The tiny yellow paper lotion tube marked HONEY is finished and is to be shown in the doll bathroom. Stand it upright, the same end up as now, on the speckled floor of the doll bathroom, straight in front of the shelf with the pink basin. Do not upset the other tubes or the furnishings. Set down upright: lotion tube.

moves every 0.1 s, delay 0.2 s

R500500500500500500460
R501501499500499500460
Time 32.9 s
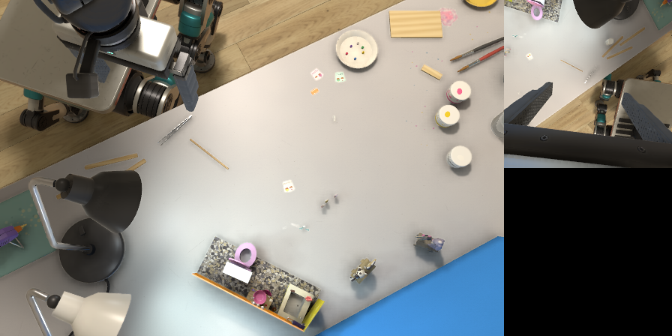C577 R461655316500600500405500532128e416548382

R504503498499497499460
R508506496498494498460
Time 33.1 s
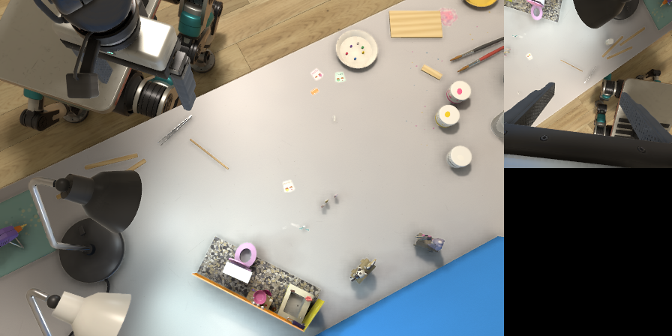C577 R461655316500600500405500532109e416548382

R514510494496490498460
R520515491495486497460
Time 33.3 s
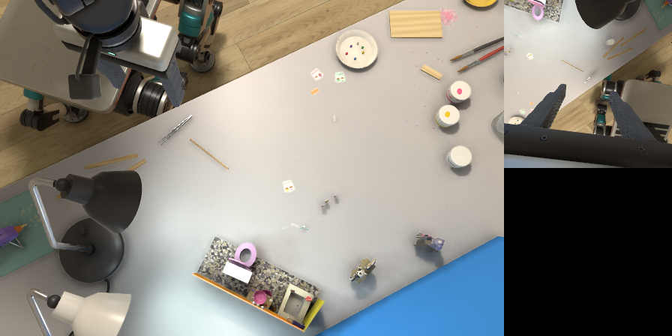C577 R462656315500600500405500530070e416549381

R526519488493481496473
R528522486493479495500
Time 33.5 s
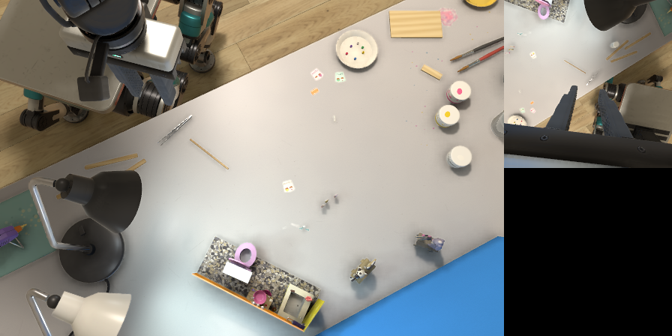C577 R464657314502600498403502525029e416549381

R530522486492477494500
R531523486492477494500
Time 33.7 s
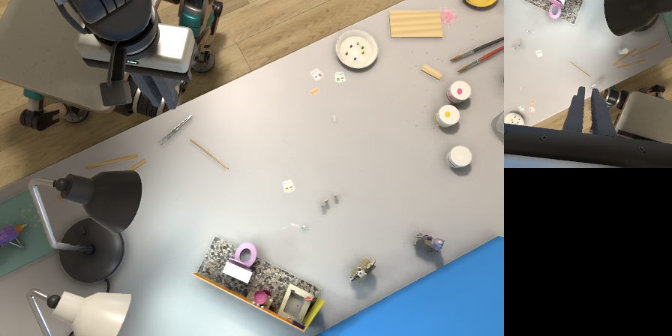C577 R468661312504600494401505514012e418550380

R531522486491477494500
R531522487491477494500
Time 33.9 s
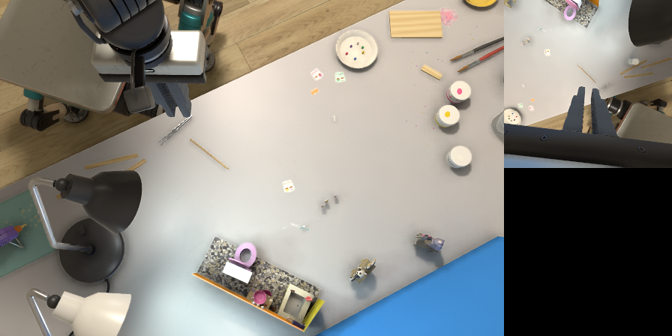C577 R473664310508599491400508501012e419551377

R531521487492477494500
R531521487492477494500
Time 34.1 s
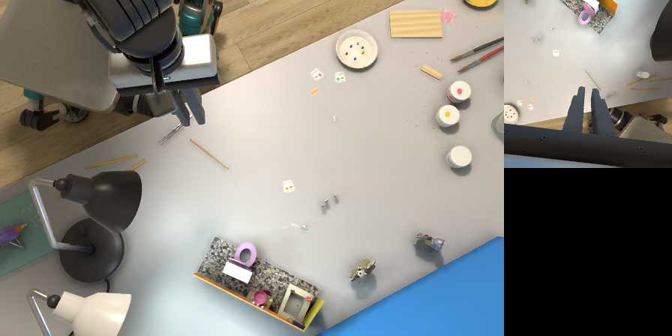C577 R478668308513598488401511488012e420553375

R532520486492477494500
R531520487491477494500
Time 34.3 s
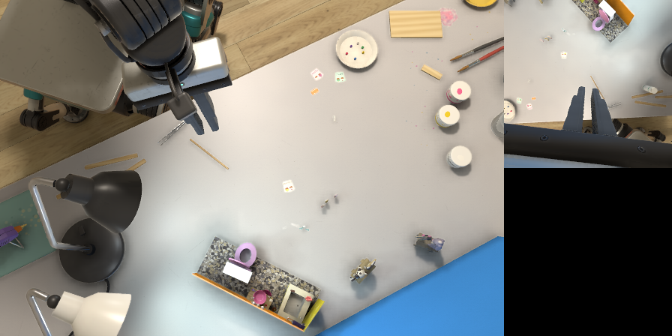C577 R483672306518597486404514474012e421555372

R530520487491477494500
R530520488492477494500
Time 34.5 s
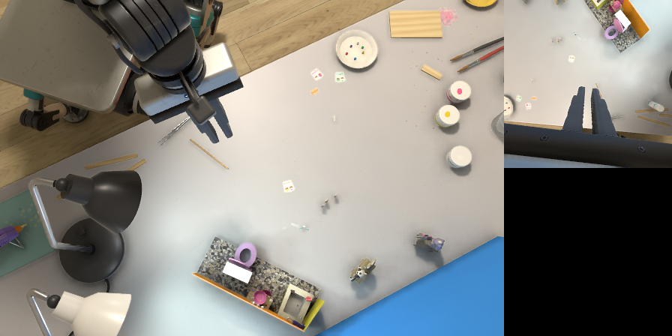C577 R489675304523596484409515462012e421557369

R531519488492477494500
R531519488492477494500
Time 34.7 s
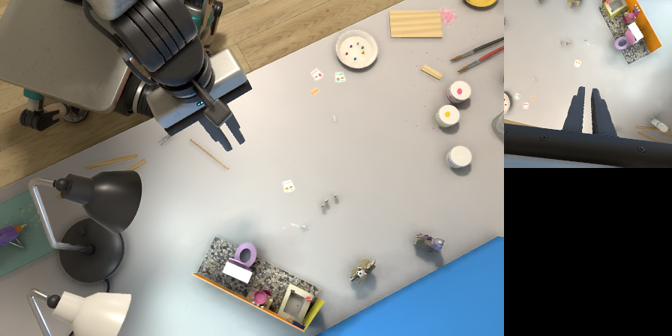C577 R493678302528594483415516449012e422560365

R531519489492477494500
R530519488492477494500
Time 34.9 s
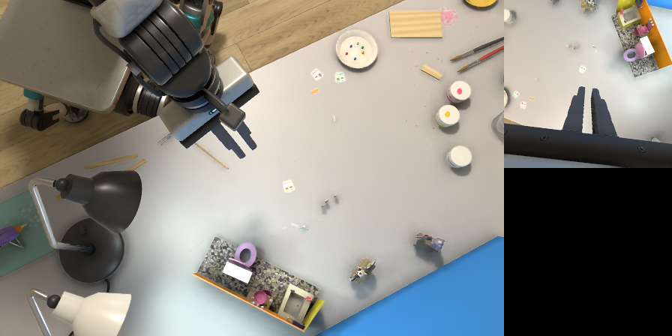C577 R499681300533593483423516438012e422563361

R530520489492477494500
R530520489491477494500
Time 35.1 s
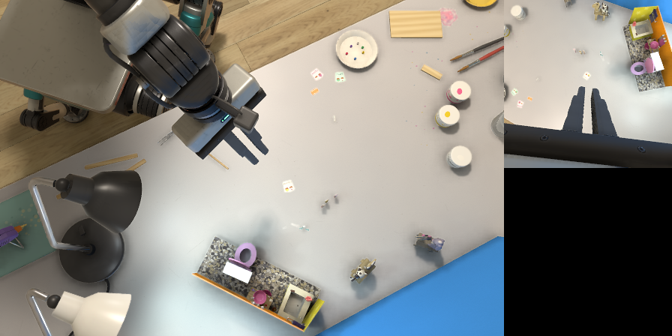C577 R504685298538591484433515428012e421567356

R530519489491477494500
R530519489491478494500
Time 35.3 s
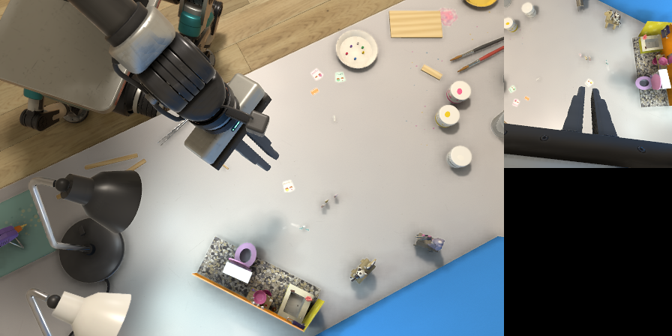C577 R508688296543589485443514419012e421572351

R530519489492478494500
R530519489492477494500
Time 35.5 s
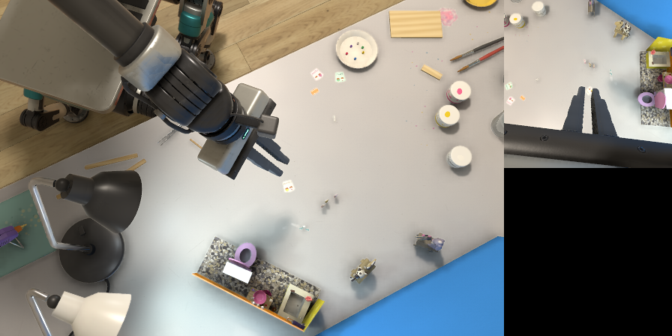C577 R513691294548587487455511412012e420578347

R530519490492477494500
R529519490492477494500
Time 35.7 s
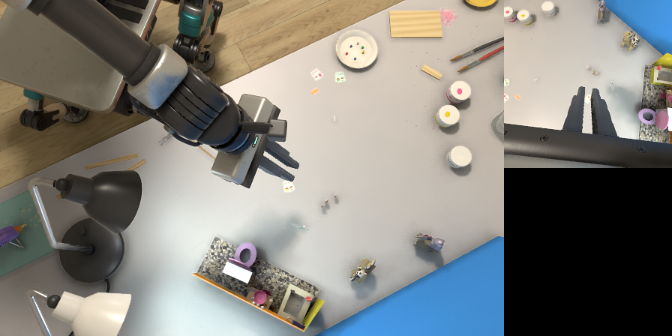C577 R518694293552585489466509406012e419584342

R529519490492477494500
R529520489492477494500
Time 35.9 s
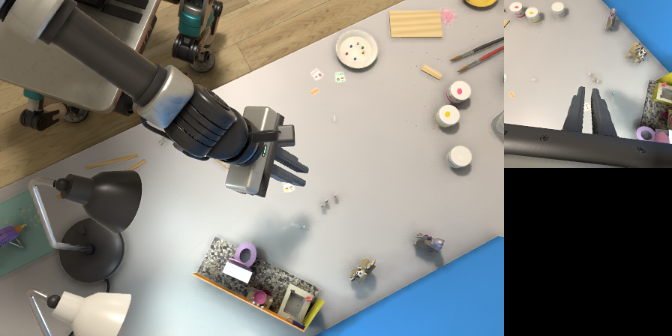C577 R523697291556583493480505402012e419592338

R529521490492478494500
R529524490492479494500
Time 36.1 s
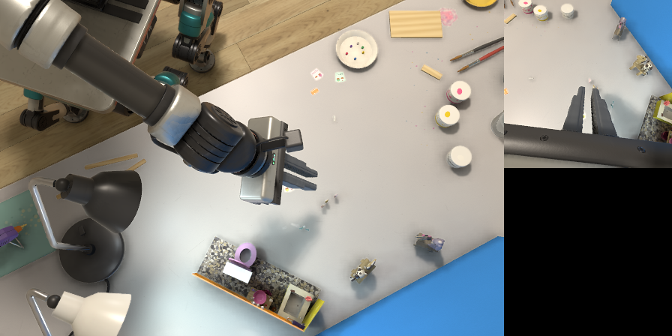C577 R528700290559581497493501400012e419601334

R528528490493482495500
R523528491495487497500
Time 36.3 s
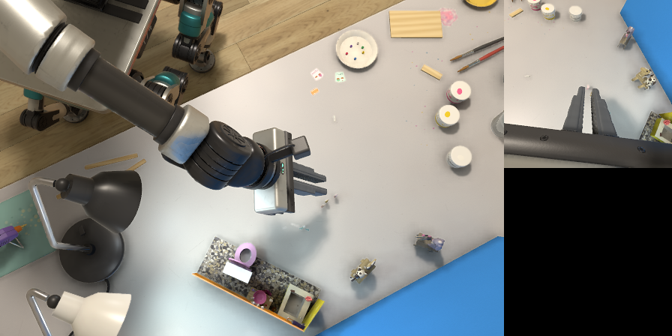C577 R533704288562579501505497400012e421610332

R517524494497493498500
R509516497
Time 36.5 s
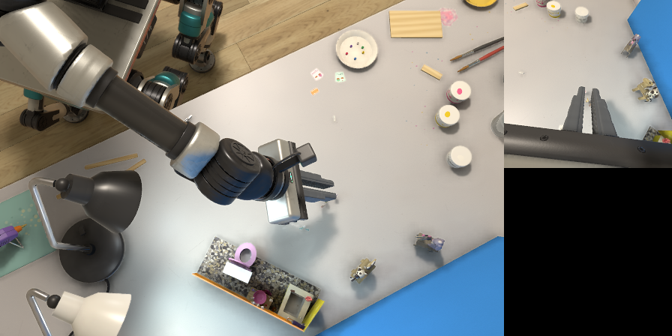C577 R537708286564577505516493401012e424620332

hold
hold
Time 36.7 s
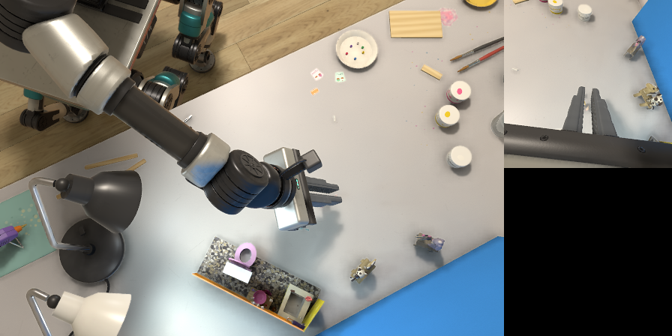C577 R540712285564577506520492402012e429628333

hold
hold
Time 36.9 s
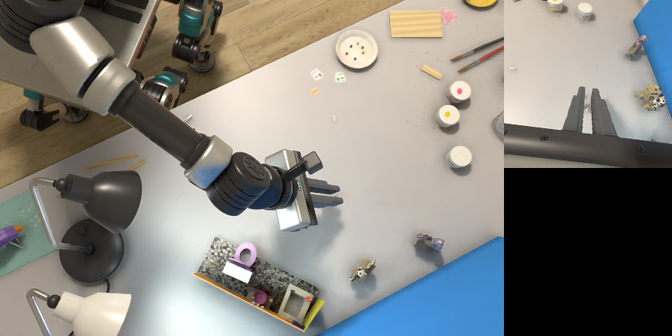C577 R541713285564576506520491402012e430631334

R500500499
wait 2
R501503500
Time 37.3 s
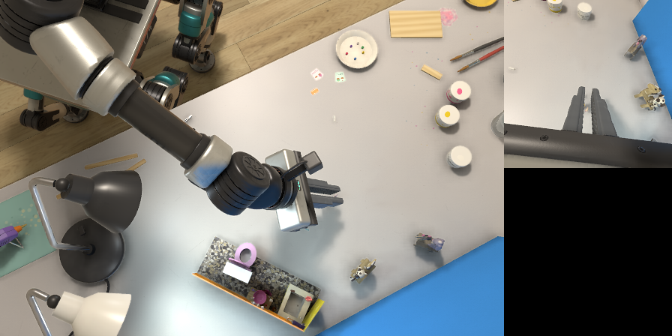C577 R541713285564576506520491402012e430631334

R501507500
R501513501500499500500
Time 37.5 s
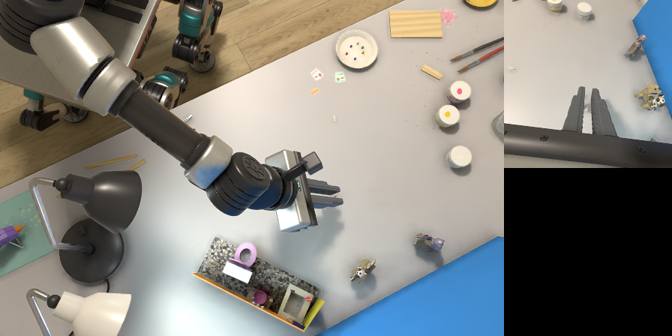C577 R541713285564576506520491402012e430631334

R501516501
R500516500
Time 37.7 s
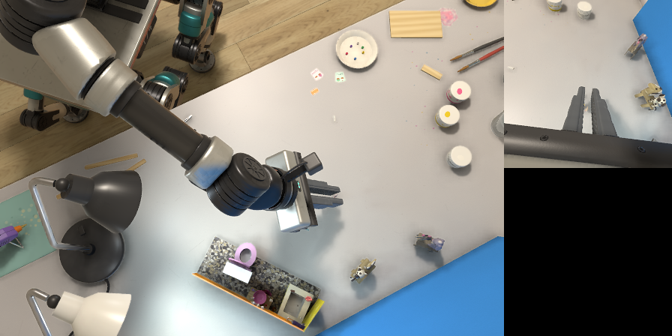C577 R541715285564576506520491402012e431631334

R500513500
R500509499
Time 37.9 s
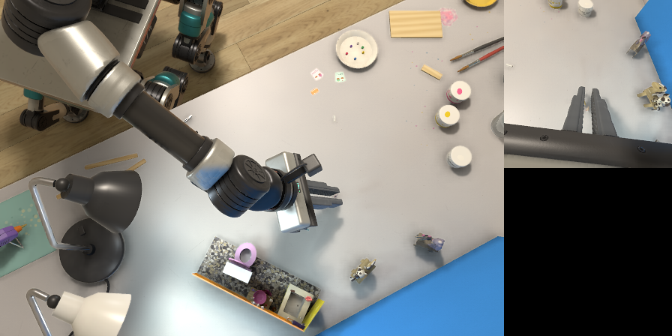C577 R541717285564576506520491402012e432634335

R500508500
hold
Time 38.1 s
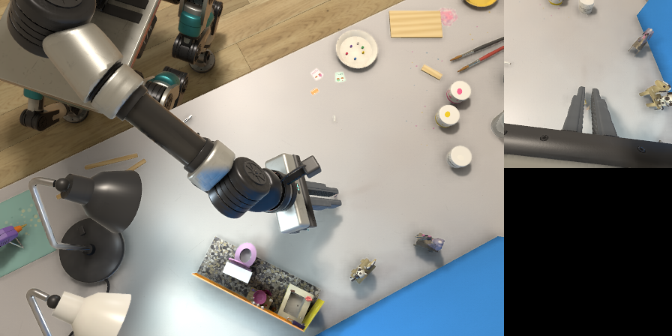C577 R541719285564576506520491403012e432636335

hold
hold
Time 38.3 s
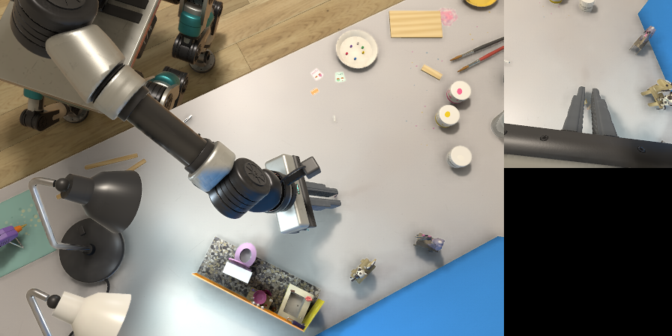C577 R541721285564576507520491403012e433637335

hold
R500500501
R500500501500500500497
hold
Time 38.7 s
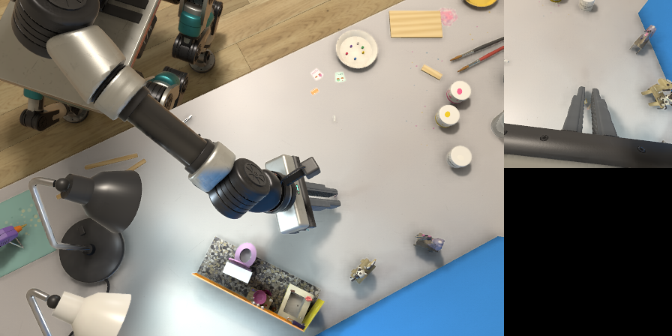C577 R541721285564576506520491403012e433637336

R500500500500500500497
hold
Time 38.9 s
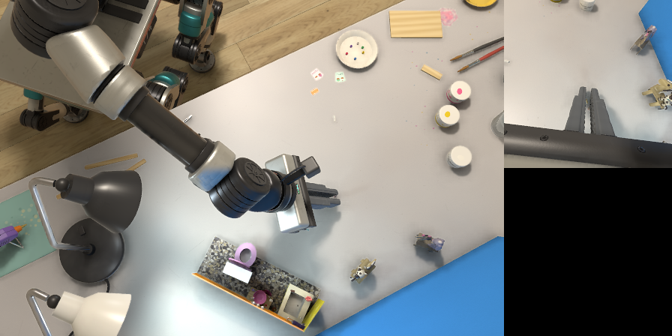C577 R541721285564576506520491403009e433637335

R500500500500500500497
R500496500
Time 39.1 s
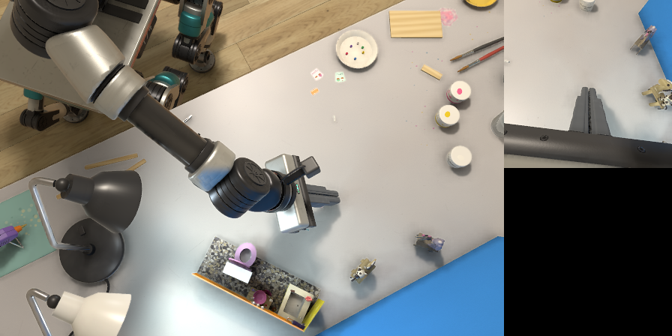C577 R541721285564576506520491403001e433637335

R500491500
R500483500
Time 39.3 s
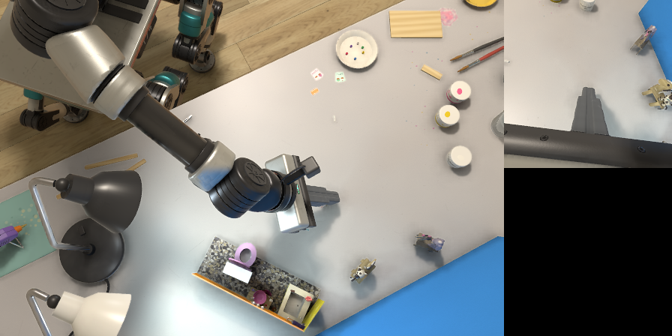C577 R541721285564576506520491403000e433637335

R499477500
R499477500
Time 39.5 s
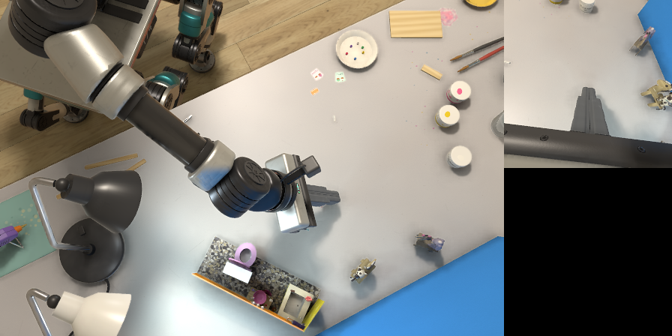C577 R541719285564576506520491403000e432636335

R500480500
R500488501
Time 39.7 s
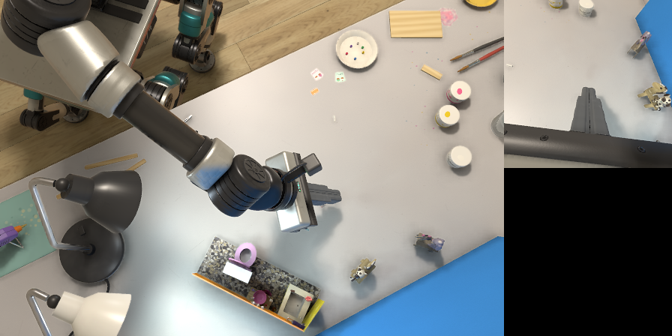C577 R541716285564576506520491402000e432633335

hold
hold
